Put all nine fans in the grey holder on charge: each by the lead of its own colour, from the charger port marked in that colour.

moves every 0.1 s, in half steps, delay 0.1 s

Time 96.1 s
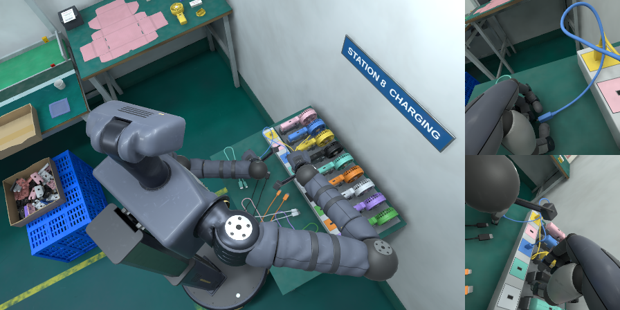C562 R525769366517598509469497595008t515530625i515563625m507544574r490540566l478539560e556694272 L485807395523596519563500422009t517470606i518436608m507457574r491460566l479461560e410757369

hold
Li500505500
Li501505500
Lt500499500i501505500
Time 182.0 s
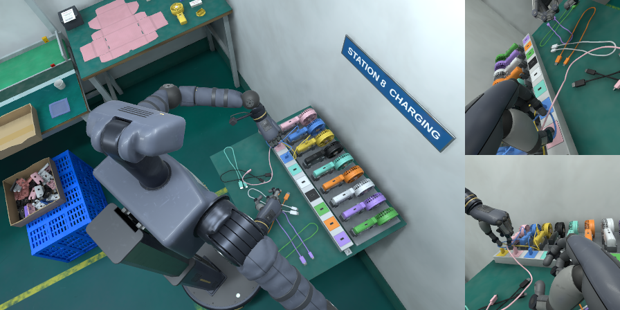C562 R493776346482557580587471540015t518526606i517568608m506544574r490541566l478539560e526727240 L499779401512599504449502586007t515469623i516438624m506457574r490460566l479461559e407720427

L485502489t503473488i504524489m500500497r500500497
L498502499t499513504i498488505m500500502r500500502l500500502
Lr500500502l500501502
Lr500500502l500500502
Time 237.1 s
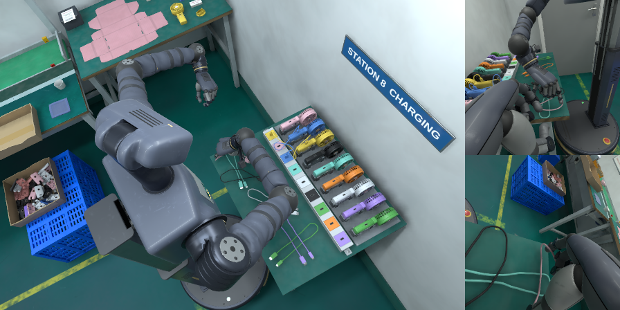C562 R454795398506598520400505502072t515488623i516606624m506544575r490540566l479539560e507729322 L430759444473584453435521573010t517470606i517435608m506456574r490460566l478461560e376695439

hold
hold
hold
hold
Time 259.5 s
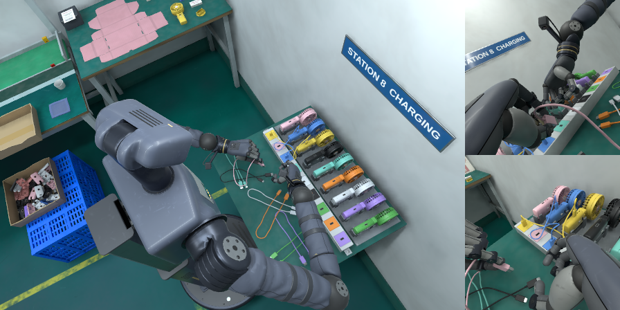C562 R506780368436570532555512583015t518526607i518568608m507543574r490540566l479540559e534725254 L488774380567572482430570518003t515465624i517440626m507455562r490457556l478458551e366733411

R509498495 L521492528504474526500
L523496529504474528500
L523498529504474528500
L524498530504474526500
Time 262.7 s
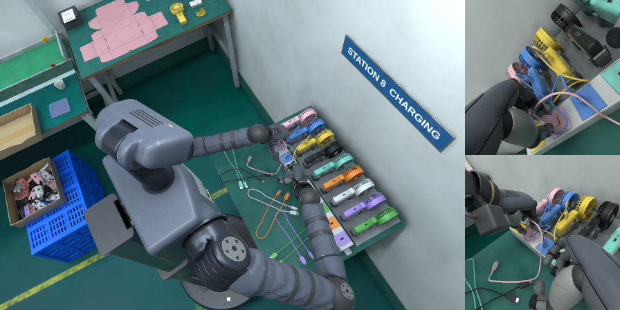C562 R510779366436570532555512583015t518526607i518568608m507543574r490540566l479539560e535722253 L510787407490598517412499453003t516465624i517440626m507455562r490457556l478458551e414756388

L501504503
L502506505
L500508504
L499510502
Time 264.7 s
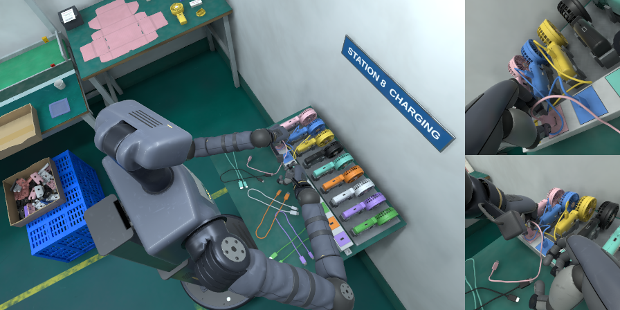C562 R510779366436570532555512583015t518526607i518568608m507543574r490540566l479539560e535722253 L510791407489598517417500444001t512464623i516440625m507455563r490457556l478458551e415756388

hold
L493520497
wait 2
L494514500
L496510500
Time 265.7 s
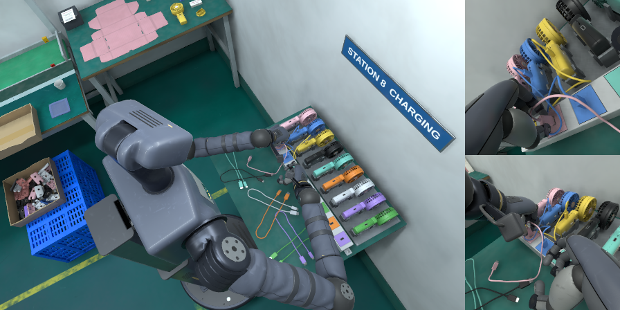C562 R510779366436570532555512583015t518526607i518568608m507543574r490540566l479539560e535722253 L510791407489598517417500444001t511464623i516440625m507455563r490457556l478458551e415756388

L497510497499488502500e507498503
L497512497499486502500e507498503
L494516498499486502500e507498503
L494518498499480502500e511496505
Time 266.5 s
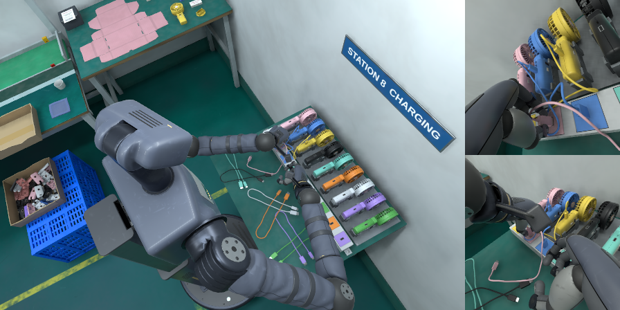C562 R510779366436570532555512583015t518526607i518568608m507543574r490540566l479539560e535722253 L510791407487598515431501428000t508463623i516440625m507455563r490457556l478458551e420754390

L489528495498522504500e475502503
L489528495498526504500e472502505
L489528495498526506500
L489528495496518505500
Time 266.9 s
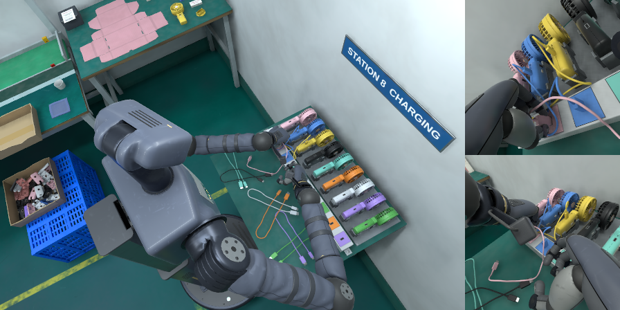C562 R510779366436570532555512583015t518526607i518568608m507543574r490540566l479539560e535722253 L510792407489598518420502439001t509463623i515440625m507455563r490457556l478458551e416754392

L489530495
hold
hold
hold
L491522496
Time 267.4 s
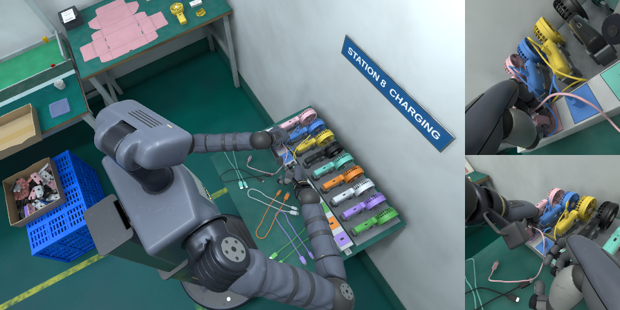C562 R510779366436570532555512583015t518526607i518568608m507543574r490540566l479539560e535722253 L510793407490598518417502444001t509463623i515440625m507455563r490457556l478458551e415754394

L491518496
L493514497
L492510499
L493510497
Li507534483r500500499
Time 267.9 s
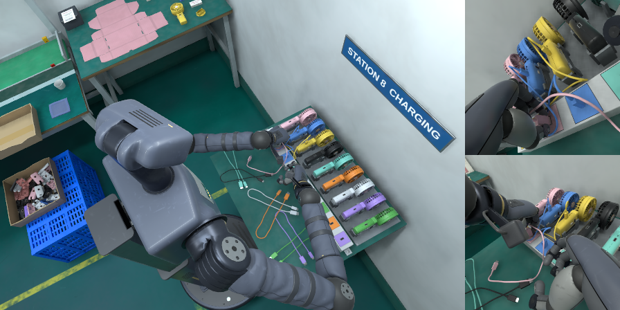C562 R510779366436569532555512583015t518526607i518568608m507543574r490540566l479539560e535722253 L510793407489598517417501444001t510464623i515440626m507455563r490457556l478458551e415754394

L493510497
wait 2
L495508496499506502500
L498506495499510502500
L498506495499508502500
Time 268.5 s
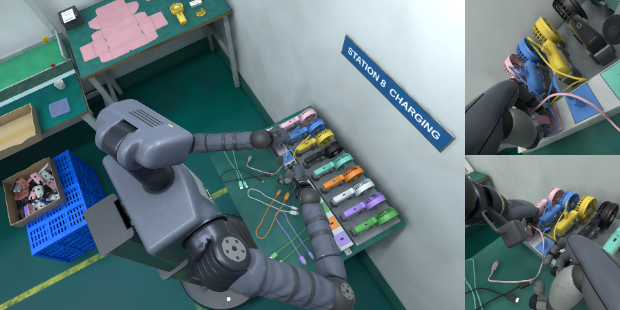C562 R510779366436569532555512583015t518526607i518568608m507543574r490540566l479539560e535722253 L510793407489598517416500445001t510464623i516440626m507455563r490457556l478458551e415754394

L498508495
L496510494
L496514494
L494518493
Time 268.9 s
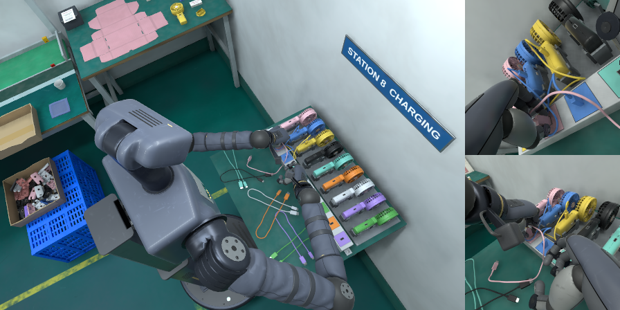C562 R510779366436570532555512583015t518526607i518568608m507543574r490540566l479539560e535722253 L510793407490598518415501448002t511464623i516440626m507455563r490457556l478458551e414753395

L494520493
L494522493
hold
L493522495
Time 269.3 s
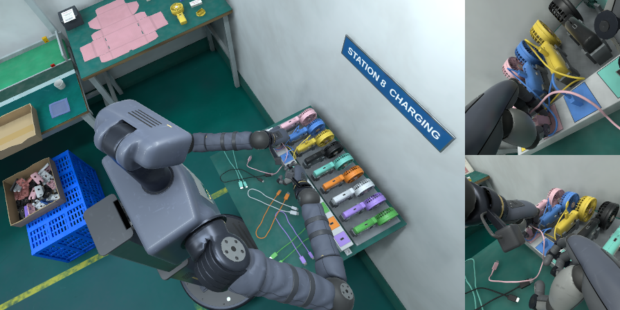C562 R510779366436570532555512583015t518526607i518568608m507543574r490540566l479539560e535722253 L510793406490598519415501448001t510464623i516440626m507455563r490457556l478458551e414753395

hold
hold
L495518496t508472487i506531485r500500501l500500501
L497512497t507485495i503517493m500501505r500501502l501501503
L498508499t505502500i500501499m500503507r500502505l501502507
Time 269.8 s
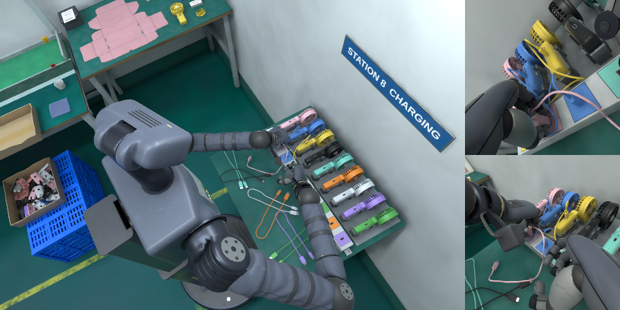C562 R510779366436570532555512583015t518526607i518568608m507543574r490540566l479539560e535722253 L510793406490598519415501448002t510464623i516440626m507455563r490457556l478459551e414754395

L500504500t505507501i500495500m500501505r500502508l501501505
L500502500t505508501i499495500m500500504
Li500495500m499500504r500501505l500500502
L497496501498504499500t500502500i499497500m499500505r500500502
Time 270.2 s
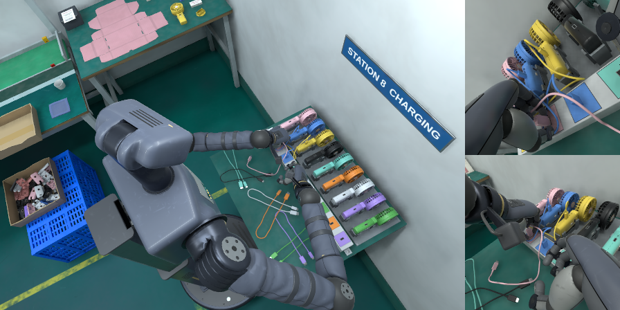C562 R510779366436570532555512583015t518526607i518568608m507543574r490540566l479539560e535722253 L510793406489598518414500448010t515471624i515436625m507457570r490459564l479460557e415753395

L497492503496506498500i500499500m499499506r500500501
L498490506497508497500i500501500m500499506l500500501
L498490506497510497500m500498505
L498490504497510497500
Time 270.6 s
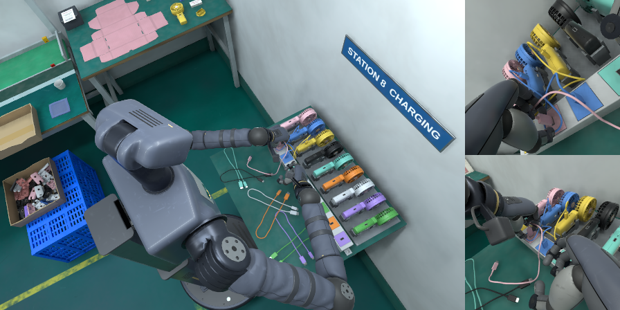C562 R510779366436570532555512583015t518526607i518568608m507543574r490540566l479539560e535722253 L510791407492598517412501453012t515472624i515434625m506457576r490460566l478460559e413753397

L498490504499508497500m500499501l501501501
Lm500500499
L500496500m500500498
hold
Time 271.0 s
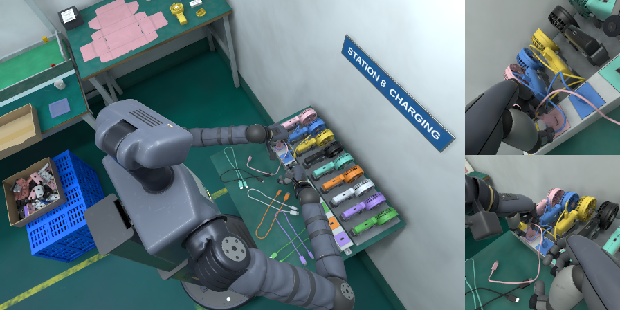C562 R510779366436570532555512583015t518526607i518568608m507543574r490540566l479539560e535722253 L510789407494599516410501457012t515472624i515435625m506455577r490460566l479461560e411752399

Lm500501498
L500500500498500499500t500497500i500503500m500501498
L501500503489498495500t500496500i500504500
L501500507481496494500t500496500i500504500
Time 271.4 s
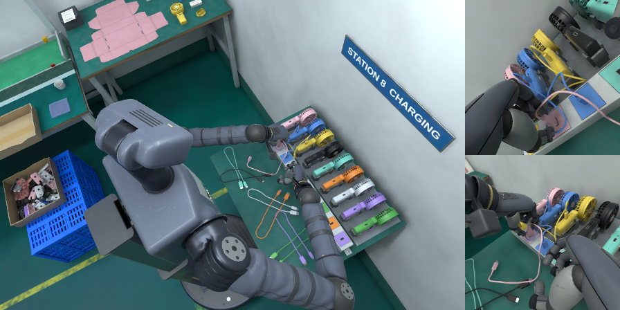C562 R510779366436570532555512583015t518526607i518568608m507543574r490540566l479539560e535722253 L510789407495599514410501457010t515471624i515436625m506456575r490460566l479461560e411752399

L501500507486498496500t500496500i500505500
Lt500497500i501505500
Li500503499
Lt501490498i502510497m500500498r500500498l500499498
Lt501484495i502516494m500500497r500500497l501500497
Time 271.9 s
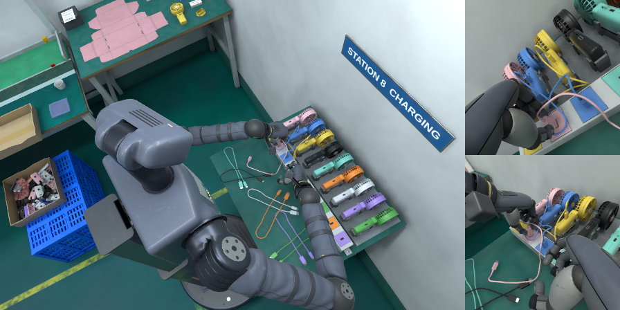C562 R510779366436570532555512583015t518526607i518568608m507543574r490540566l479539560e535722253 L511789408497600506410500456005t515468625i516440626m506456574r490460566l479461560e410752400

Lt502482494i503518494m500500497r500500497l501500497
Lm500500497r500500497l501500497
L499500497m500500497r500500497
L498500495t501482494i503518493m500500497r500500497l500500498
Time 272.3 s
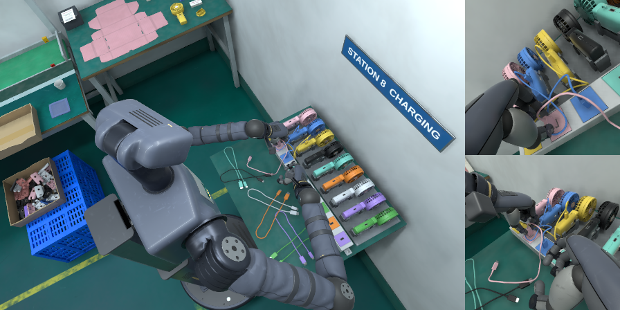C562 R510779366436570532555512583015t518526607i518568608m507543574r490540566l479539560e535722253 L510789408497600507410500455003t515467624i516441626m506456571r490460562l479461556e410752400

L498502495m500500497r500500497l500500498
L499506497
Lm500500497r500499497l500499498
hold
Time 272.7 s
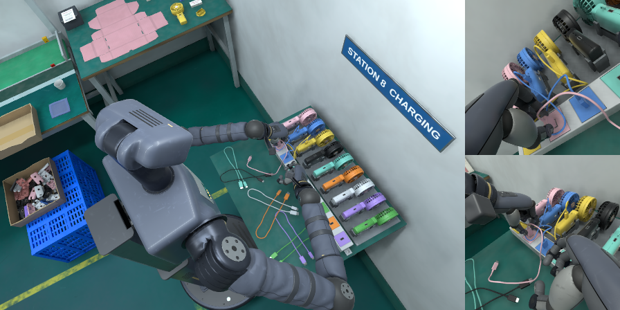C562 R510779366436570532555512583015t518526607i518568608m507543574r490540566l479539560e535722253 L510789408497600507410500455003t515466624i516441626m506456567r490460559l479461553e410752399

Lm500500497
Lm500500497r499499499l500499499
Lt503478492i504522491m500499498
L499506497499498502500t504467485i506532483r500498499
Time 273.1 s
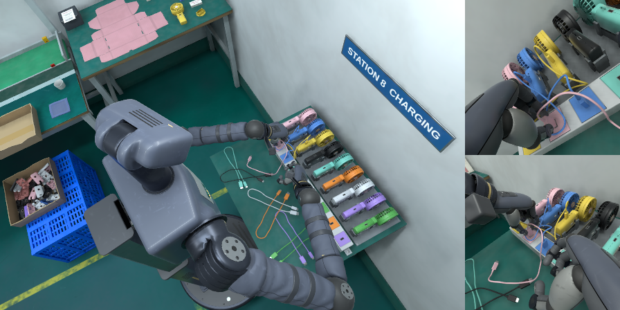C562 R510779366436570532555512583015t518526607i518568608m507543574r490540566l479539560e535722253 L510789407497600507410500455003t515466624i516441626m506456563r490459557l478459552e410752399

L499506497499496502500t505463482i508536480
L496508498500494500500
L496512498
L494516498499498502500t506463481
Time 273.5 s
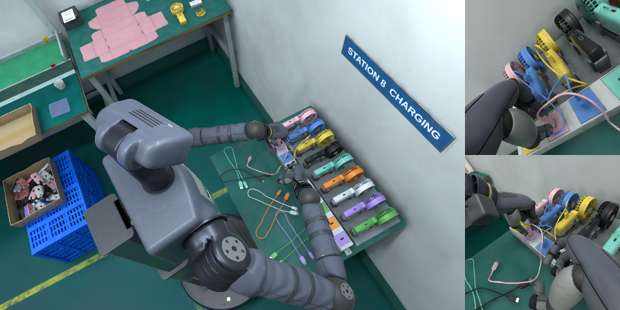C562 R510779366436570532555512583015t518526607i518568608m507543574r490540566l479539560e535722253 L510789407497600507412501453002t514466624i516442626m506455563r490457556l478459551e410752398

L494520498
L494522498
L493526497
L492528499
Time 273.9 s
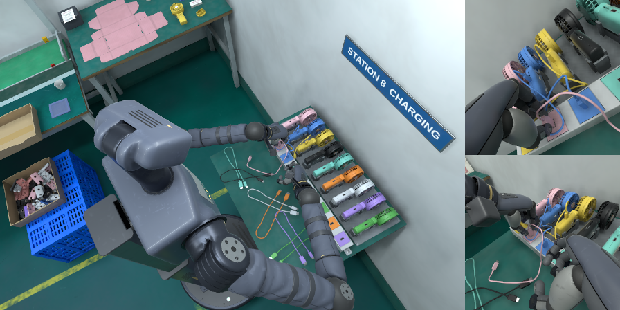C562 R510779366436570532555512583015t518526607i518568608m507543574r490540566l479539560e535722253 L510790407498600507412501452002t514465624i516441626m506455563r490457556l478459551e410752398

L494524500t506464482i508538479l500499499
L492516499
L492514499
hold
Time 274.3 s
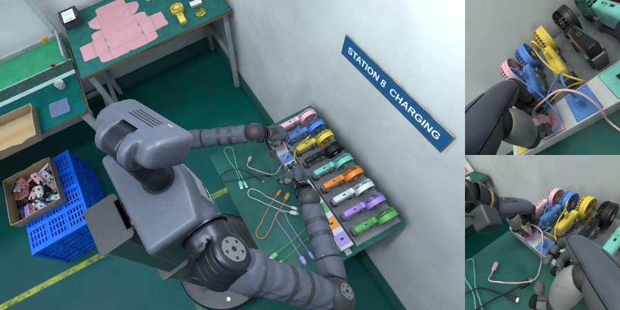C562 R510779366436569532555512583015t518526607i518568608m507543574r490540566l479539560e535722253 L510792407498600507412501452002t513464624i516440626m506455563r490457556l478458551e409753397

hold
L496512500t506468484i507535481l500501501
L497508501t504483493i504520491m500500503r500502504l501502504
L500504500t502501499i500502498m500503507r500503508l501502507
L500502500t501507501i498495500m500501510r500501505l500501504
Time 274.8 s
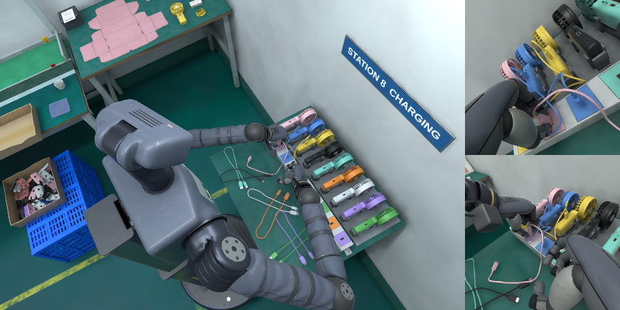C562 R510779366436570532555512583015t518526607i518568608m507543574r490540566l479539560e535722253 L510792407497600507412501452002t514465624i517440626m506455565r490459559l478460553e410753397

L502496501498500499500t501508501i498494500m500502505r500500503
L501490503496502498500i499495500m500500502r500500502l500500502
L500488504494504498500t500502500i499498499m500499503
L500490504493504495500i499500500m500499502r500500502
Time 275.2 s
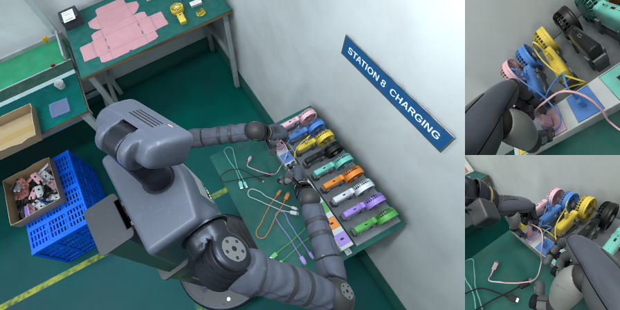C562 R510779366436569532555512583015t518526607i518568608m507543574r490540566l479539560e535722253 L510791407497600505412500453012t515473624i515434625m507457572r490459564l478460557e410753398

L501490503493504495500t500499500i500501500r500500502l501500501
L499490502494506498500
L499494502498522499500
L500498500500542500500l500501501
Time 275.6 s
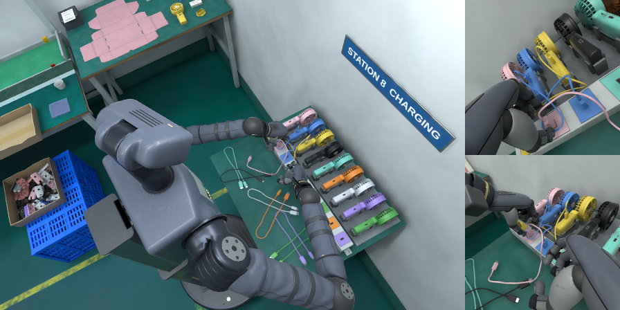C562 R510779366436570532555512583015t518526607i518568608m507543574r490540566l479539560e535722253 L510789407500600500409500458011t515472624i515435625m507456574r490460566l479460559e408752400

L500500500500568500500
L500500500498588499500
L501500503498596499500
L501500503500598500500
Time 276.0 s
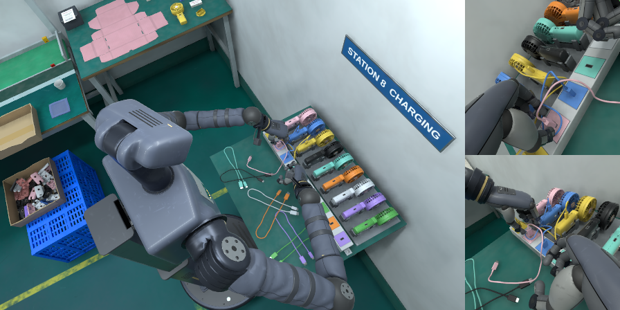C562 R510779366436570532555512583015t518526607i518568608m507543574r490540566l479539560e535722253 L510789407500600501401500512011t515472624i515435625m507456574r490460566l479461560e407744413

L499500502500600500500
L500500500497600501500e566472519
L501498498497584501500
L502498496499564497500
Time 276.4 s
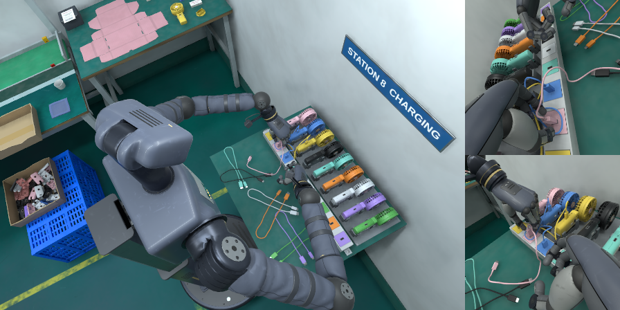C562 R510779366436570532555512583015t518526607i518568608m507543574r490540566l479539560e535722253 L510789408500600500434499575011t515472624i515435625m507456574r490460566l479461560e417734423

L499500497504536491500
L496502498510512482500
L494502500508502486500
hold
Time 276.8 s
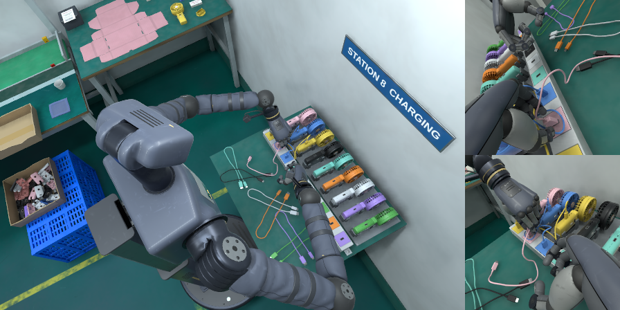C562 R510779366436569532555512583015t518526607i518568608m507543574r490540566l479539560e535722253 L510789408508600504452500588011t515472624i515435625m507456574r490460566l479461560e421733423

hold
hold
hold
hold
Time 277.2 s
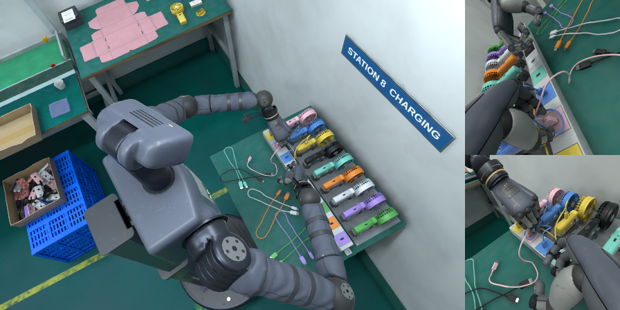C562 R510779366436569532555512583015t518526607i518568608m507543574r490540566l479539560e535722253 L510789408509599505452500588011t515472624i515435625m507456574r490460566l479461560e420733423

hold
hold
hold
hold
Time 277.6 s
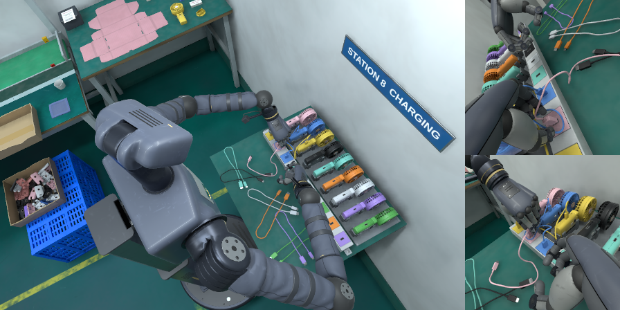C562 R510779366436570532555512583015t518526607i518568608m507543574r490540566l479539560e535722253 L510789408509599505452500588011t515472624i515435625m507456574r490460566l479461560e420733423

L499498497t500495500i501504500
L497498497
Li500504500
Lt500496500i500504500
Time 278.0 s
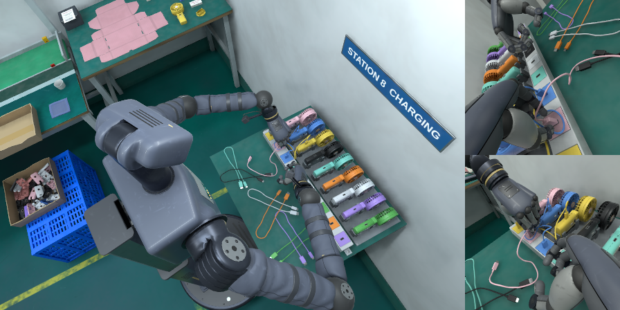C562 R510779366436570532555512583015t518526607i518568608m507543574r490540566l479539560e535722253 L510789407509599505452500588005t515467624i516438625m507456574r490460566l479461560e419733423

Lt500496500i500504500
Lt500496500i501505500
Lt500501500i501505500
Li501505500
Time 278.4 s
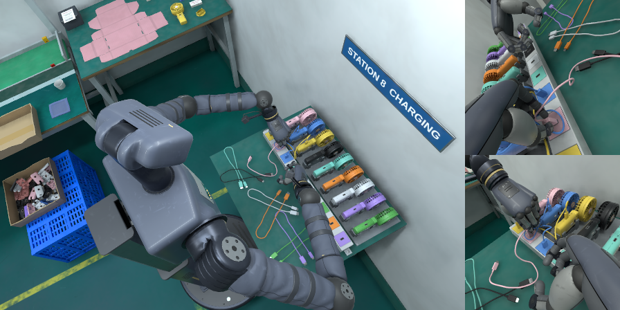C562 R510779366436570532555512583015t518526607i518568608m507543574r490540566l479539560e535722253 L510789407509599505452500588000t515464625i516442626m507456574r490460566l479461560e419733423

Li500506500
Li500506499
Lt500496499i500503499
Lt500490497i501508497m500500499r500500499l500499499
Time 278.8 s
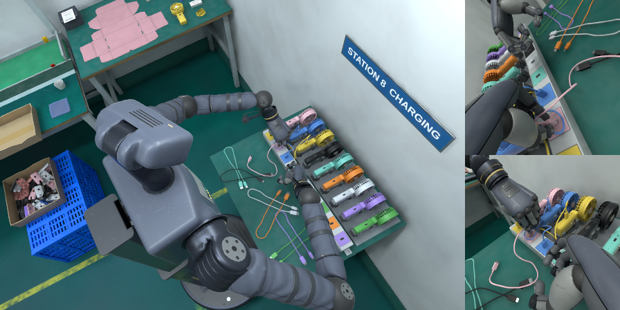C562 R510779366436570532555512583015t518526607i518568608m507543574r490540566l479539560e535722253 L510789407509599505452500588001t515468625i516447626m507456574r490460566l479461560e419733423

Lt501484496i502513495m500500497r500500497l501500497
Lt502483495i503515494l501500497
Lm500500497r500500497l501500497
Lt501484495m500500497r500500497l501500497
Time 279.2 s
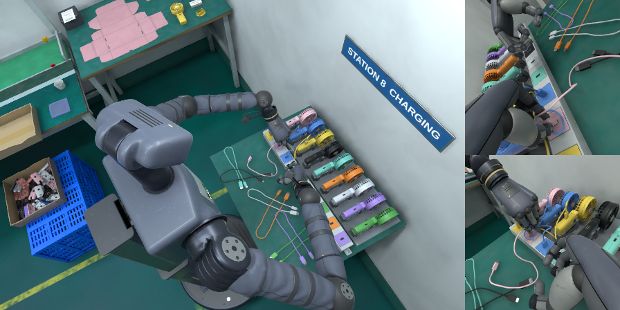C562 R510779366436570532555512583015t518526607i518568608m507543574r490540566l479539560e535722253 L510789407509599505452500588000t515465625i517447626m507456571r490460563l479461557e419733423

Lt501484494i502517493m500500497
Lt502474489i503526487m500500497r499500497l500500498
Lt503467484i503533481m500500497l500499498
L497502501t503467484m500500497r500499497
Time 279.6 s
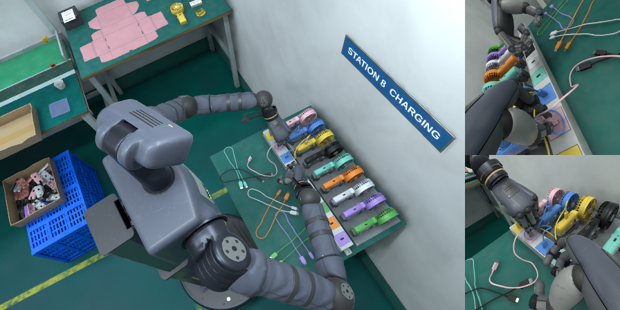C562 R510779366436569532555512583015t518526607i518568608m507543574r490540566l479539560e535722253 L510789407509599505452500588000t516463624i519447626m507456567r490460560l479461554e419733423

L497506503i505534481m500500497l500499498
L498510504r500499498
L498514506t505467484m500499498l500499499
L498516506502500501500
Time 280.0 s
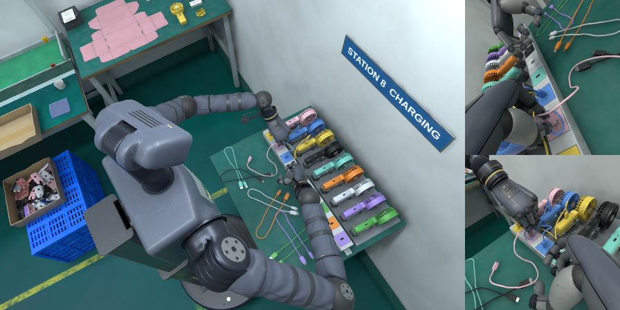C562 R510779366436570532555512583015t518526607i518568608m507543574r490540566l479539560e535722253 L510789407509599504452501588000t514463624i517447626m507456564r490459557l479459552e419733423

L497520507r499499499l500499499
L497524507
L497526507
L495530507
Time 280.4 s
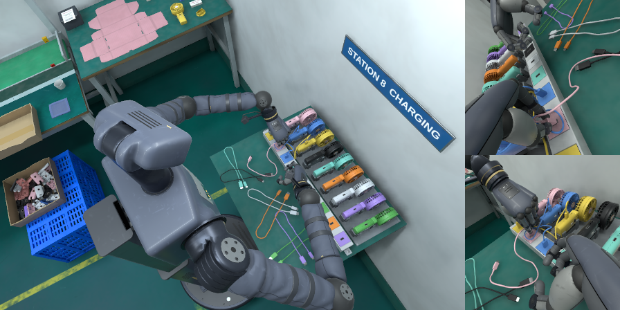C562 R510779366436570532555512583015t518526607i518568608m507543574r490540566l479539560e535722253 L510789407510599505452501588000t514463624i517447626m507455563r490458556l478458551e419733423

L495532507
L495532507
hold
hold
